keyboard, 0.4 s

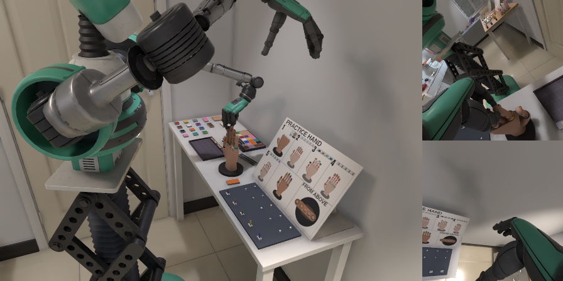R 194 161 775, 0 100 0, 100 0 -5, 96, tips 15 -12 123, 21 106 124, 4 106 125, -13 107 122, -28 104 102. L 86 584 1233, -6 100 -5, 88 7 46, 1, tips 15 -35 124, 16 -57 125, 7 -45 63, -10 -43 56, -22 -41 51. Base. Camera 792, 1 47 88, 100 -1 0

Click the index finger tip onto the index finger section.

L> r9 s1 x1
